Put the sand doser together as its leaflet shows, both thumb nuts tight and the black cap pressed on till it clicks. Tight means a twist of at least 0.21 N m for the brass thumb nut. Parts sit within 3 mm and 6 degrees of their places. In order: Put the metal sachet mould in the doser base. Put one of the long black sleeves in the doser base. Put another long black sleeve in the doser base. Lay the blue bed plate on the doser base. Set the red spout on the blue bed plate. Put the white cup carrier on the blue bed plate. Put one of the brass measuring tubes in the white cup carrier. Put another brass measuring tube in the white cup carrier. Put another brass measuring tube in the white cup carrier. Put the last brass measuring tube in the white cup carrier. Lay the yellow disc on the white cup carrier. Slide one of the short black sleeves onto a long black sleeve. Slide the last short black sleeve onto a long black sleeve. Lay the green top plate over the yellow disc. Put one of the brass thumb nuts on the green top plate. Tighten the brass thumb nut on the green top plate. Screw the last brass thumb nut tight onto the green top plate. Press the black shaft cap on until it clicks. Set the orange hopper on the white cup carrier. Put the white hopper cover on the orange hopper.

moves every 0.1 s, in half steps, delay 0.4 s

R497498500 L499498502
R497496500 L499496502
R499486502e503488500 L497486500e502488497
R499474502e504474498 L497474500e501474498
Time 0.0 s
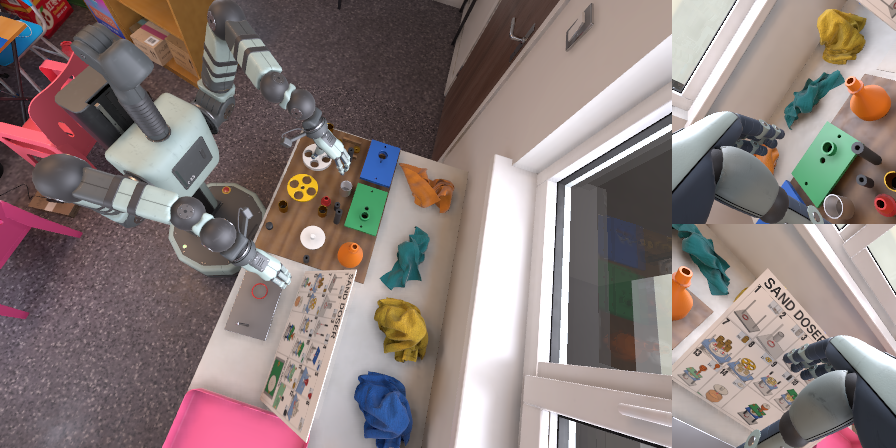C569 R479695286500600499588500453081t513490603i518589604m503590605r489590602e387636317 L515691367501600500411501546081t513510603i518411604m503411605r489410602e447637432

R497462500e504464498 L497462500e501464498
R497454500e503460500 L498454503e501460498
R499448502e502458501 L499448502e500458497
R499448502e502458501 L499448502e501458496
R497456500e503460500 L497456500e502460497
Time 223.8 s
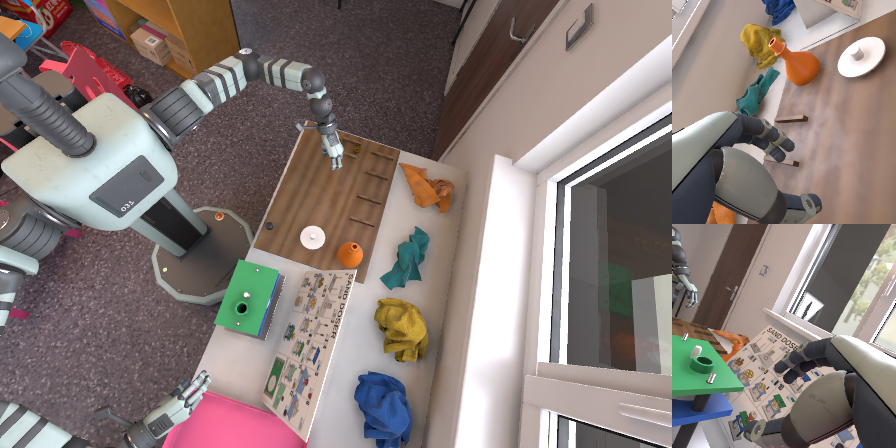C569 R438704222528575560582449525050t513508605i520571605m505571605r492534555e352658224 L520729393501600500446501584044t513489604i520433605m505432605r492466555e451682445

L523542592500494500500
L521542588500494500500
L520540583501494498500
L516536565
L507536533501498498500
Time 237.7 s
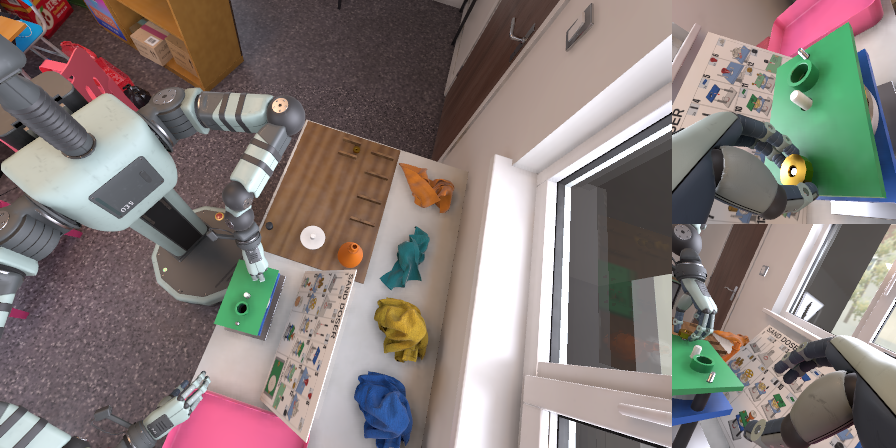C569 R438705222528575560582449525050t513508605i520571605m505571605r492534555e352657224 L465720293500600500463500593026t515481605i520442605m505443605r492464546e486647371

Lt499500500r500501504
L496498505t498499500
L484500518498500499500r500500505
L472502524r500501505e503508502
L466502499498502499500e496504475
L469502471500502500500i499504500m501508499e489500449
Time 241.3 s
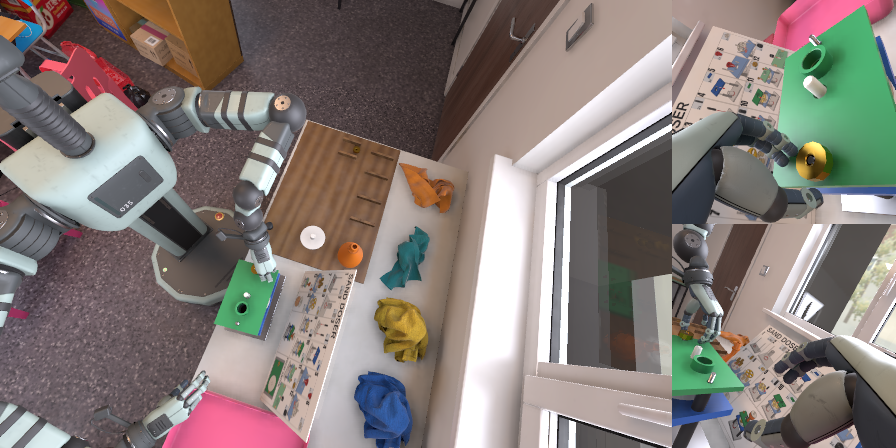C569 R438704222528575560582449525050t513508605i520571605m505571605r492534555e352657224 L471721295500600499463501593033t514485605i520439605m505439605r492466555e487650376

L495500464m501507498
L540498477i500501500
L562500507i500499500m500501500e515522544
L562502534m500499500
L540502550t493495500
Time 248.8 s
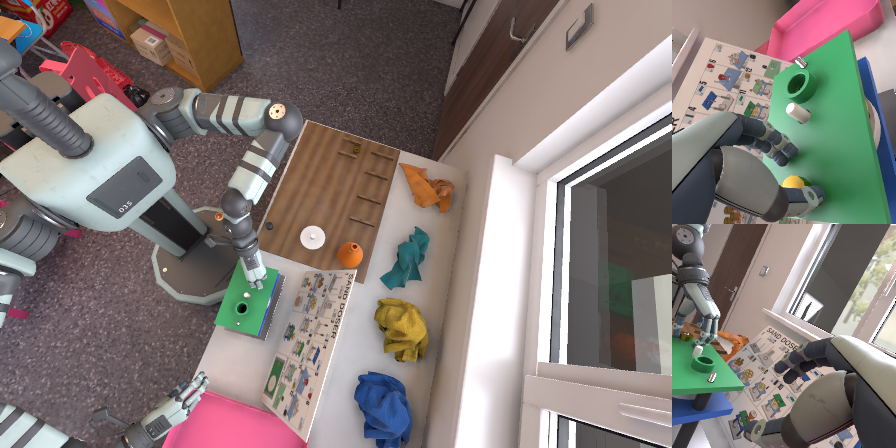C569 R437704221528575560582449525050t513508605i520571605m505571605r492534555e352657224 L466721289500600499463501593035t522487605i520440605m505439605r492466555e486648369

L433498469t501501500e487494430
L448500453i502508500e486498429
L488500456i501508499e493506462
L536500472i501502500e505514504
L561500506e513516542
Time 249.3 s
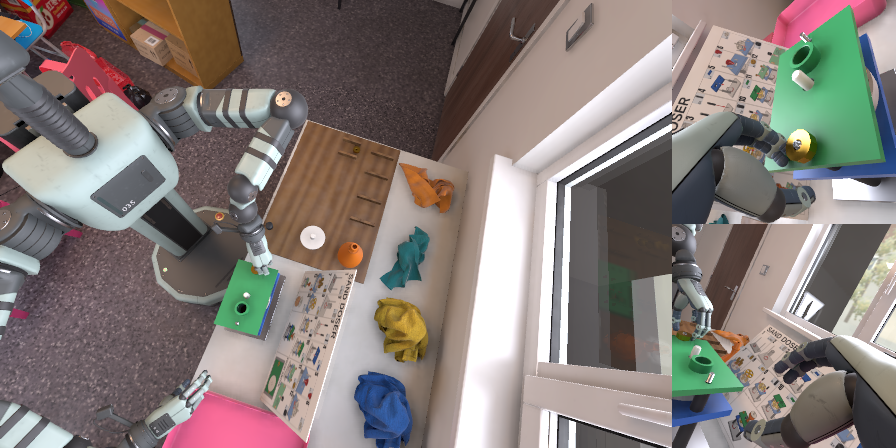C569 R439705222528575560583449525050t513508605i520571605m505571605r492534555e352657224 L466722298501600499462502592034t512482604i517431606m505439605r492466555e487647374

L566500535i500499500
L543502553t491495500
L511498548t488491500
L475498514t495496500
L462498477500496500500t497499500
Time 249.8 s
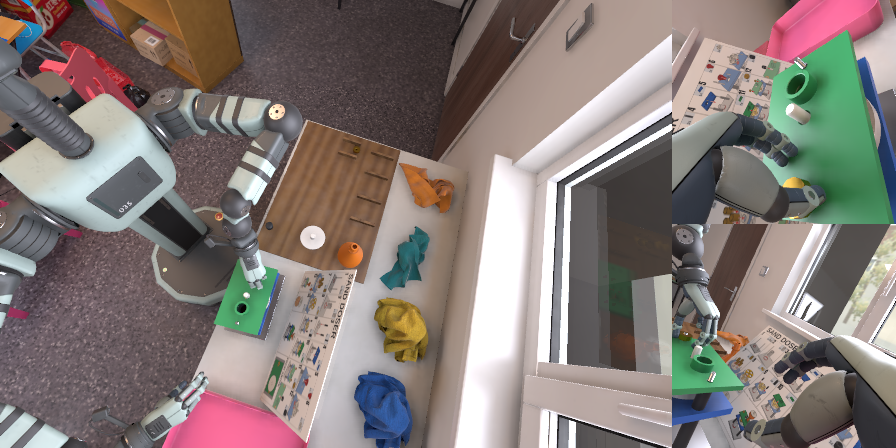C569 R437704221528575560582449525050t513508605i520571605m505571605r492534555e352657224 L465721289500600499464501593035t524487604i520440605m505439605r492466555e486648369

L471498475500472500500
L487500490500450500500e478478420
L497498500500462500500e482488444
hold
Lt501500500
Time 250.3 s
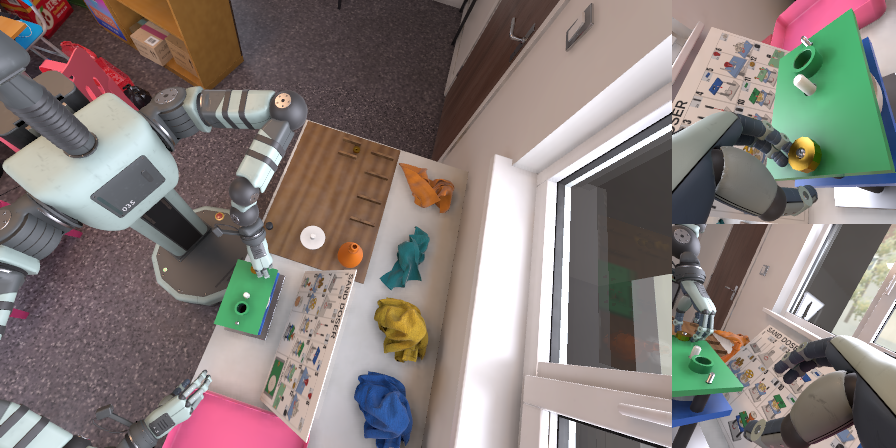C569 R438704222528575560582449525050t513508605i520571605m505571605r492534555e352657224 L467722295500600499462501592031t513482605i520438605m505439605r492466555e487647373

hold
hold
hold
L499500504
hold
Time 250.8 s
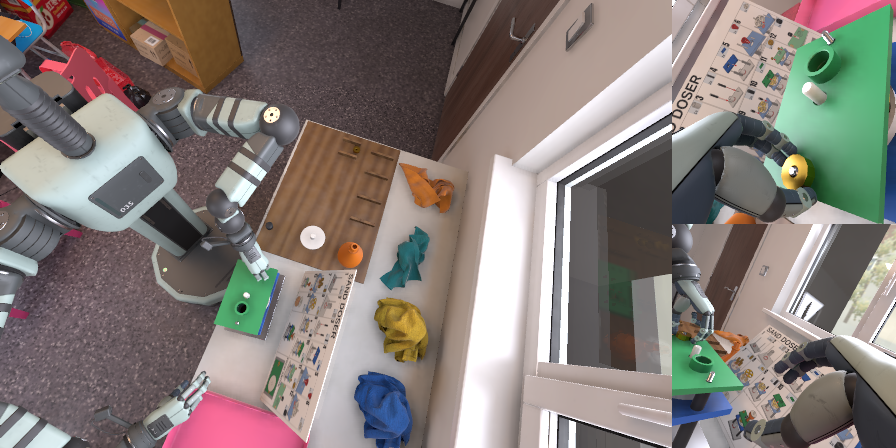C569 R438705222528575560582449525050t513508605i520571605m505571605r492534555e352657224 L466722294500600499440501580031t512483605i520439605m505439605r492466555e483644362

hold
hold
hold
L496498502
L493498502
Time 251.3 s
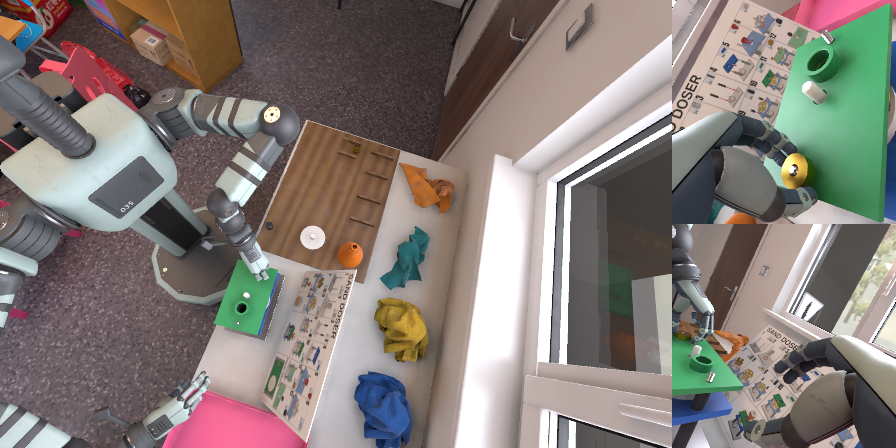C569 R438705222528575560582449525050t513508605i520571605m505571605r492534555e352657224 L466722294501600499440501580031t512483605i520439605m505439605r492466555e483644362

hold
hold
hold
hold
hold
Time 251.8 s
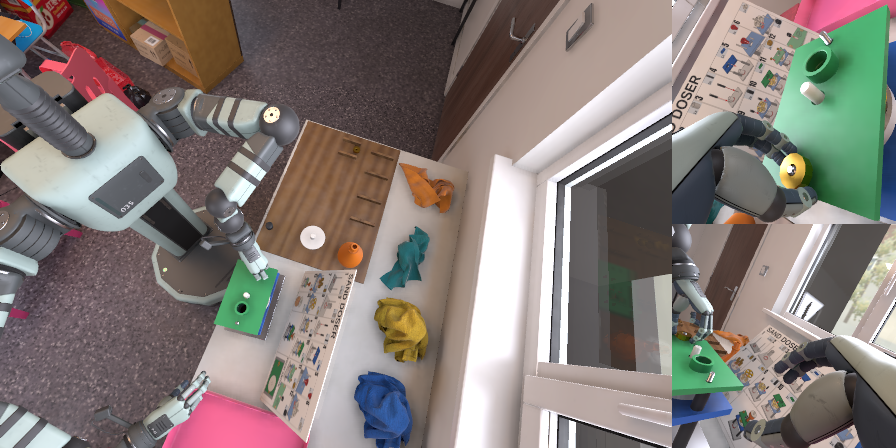C569 R438705222528575560582449525050t513508605i520571605m505571605r492534555e352657224 L465722294500600499441501580031t512483605i520439605m505439605r492466555e483644362

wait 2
Lt500496500i500503500m500504500
Lt500495500i500504500m500505500
Lt500495500i500504500m500505500
Lt500499500i500502500
Lt501488497i499505499m500505498
Lt502476492i499510497m500511495r500500498
L499500504t504468486i498515495m499515493
Lt504470487r500500498
L500498503t504469487i498516495m499515493r500500498
Lt504470487r500500498
L500498503500520500500r500500498e505494524
L500500503500554500500e510484560
L502500504500580500500m501514494r500500498e512488580
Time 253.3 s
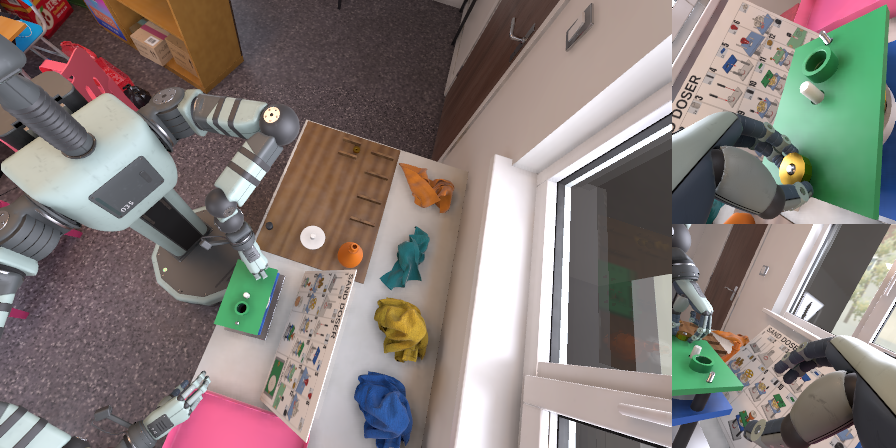C569 R438704222528575560582449525050t513508605i520571605m505571605r492534555e352657224 L465722294500600499441501580021t512477604i520442605m504444605r492466553e483644362

L502498504498592499500
L499498502498596499500t497471487r500500498
L496498502500600500500t493471487i498518494m500512495r500499498
L495498504499592502500
L494498505499556502500t489472488
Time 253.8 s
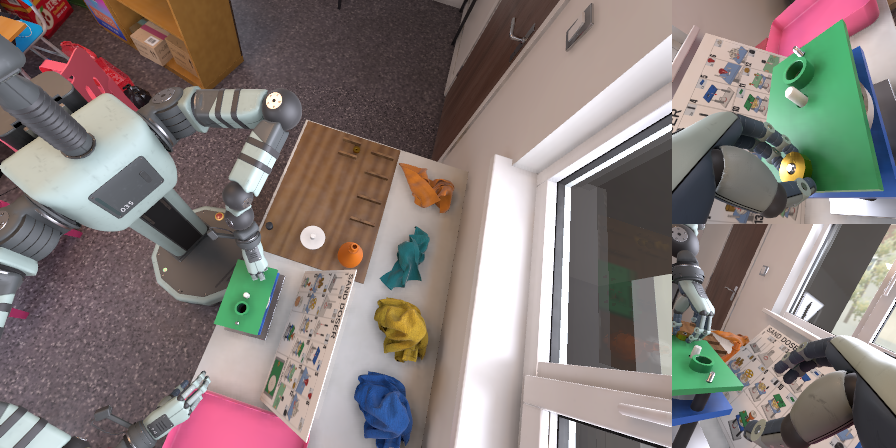C569 R438704222528575560582449525050t513508605i520571605m505571605r492534555e352657224 L465722294500600500472500596020t518477604i520442605m504446604r492466551e485641373

L494498505500520500500
Lt485473488i500519494m502509496r499499499
hold
Lt492478492i500514496m501507497r500499499
Lt497494498i499504499m500503498r501501500
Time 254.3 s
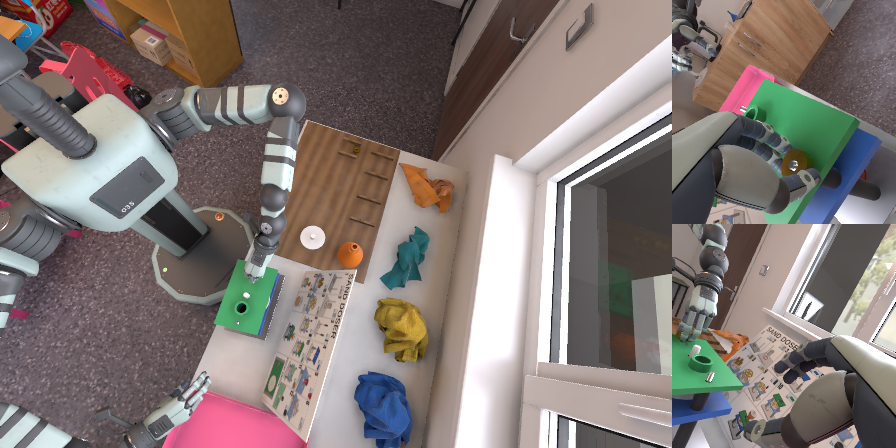C569 R438705221528575560582449525050t513508605i520571605m505571605r492534555e352657224 L466722293500600499547501588018t524475603i518441605m503448604r492465548e486644378

Lt501500500i499500500m499501500r501501501
Lt501500500i499499500m500500499
Lt500501500i499499500
Lm500499500
Lt500503500i499497500m500497500
